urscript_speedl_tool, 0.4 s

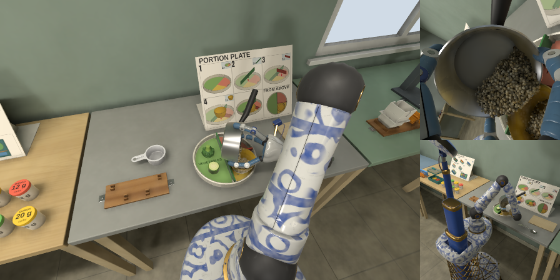R 90 505 427, -94 7 33, 7 100 1, 129, tips 0 -74 147, 61 38 146, -63 37 145. Base. Head -15 49. Camera 633, 0 76 65, 100 0 0

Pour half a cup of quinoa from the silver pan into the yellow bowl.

speedl(in_tool([-0.021, 0.002, -0.005, 0.08, 0.01, -0.30]), a=5)
rq_move(49)
set_thumb([0.000, 0.000, 0.000])
set_index([0.000, 0.000, 0.000])
set_middle([0.000, 0.000, 0.000])
set_base([0.000, 0.000, 0.000])
set_head([0.00, 0.00])
